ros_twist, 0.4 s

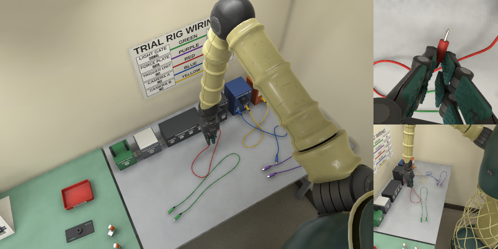R 526 -546 79, -3 5 -100, -79 -61 -1, 11. Base. Camera 300 115 1264, 25 -49 -83, -93 -35 -7

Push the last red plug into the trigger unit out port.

twist: {linear: {x: 0.037, y: -0.041, z: -0.035}, angular: {x: -0.01, y: 0.03, z: 0.40}}
gripper: {position: 0.000}
cmd_vel: {linear: {x: 0.000, y: 0.000}, angular: {z: 0.000}}
